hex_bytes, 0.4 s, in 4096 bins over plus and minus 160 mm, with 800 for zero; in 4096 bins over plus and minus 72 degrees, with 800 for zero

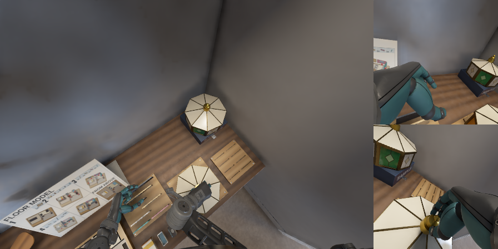R 61 786 -22, 3 100 2, 85 -4 53, 21, tips 12 28 124, 24 65 126, 5 63 124, -10 40 60. L -219 751 -43, 66 67 35, 47 0 -88, 32, tips 15 -14 124, 15 -79 126, 6 -44 74, -10 -40 66. Base. Head -7 69. Camera 1739, 0 93 36, 100 0 0

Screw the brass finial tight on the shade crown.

8078057FE8038313FB88482475380380389880480B8B18127FF800824800800800800800800A98800800800800800800800800800800800800800800800800800
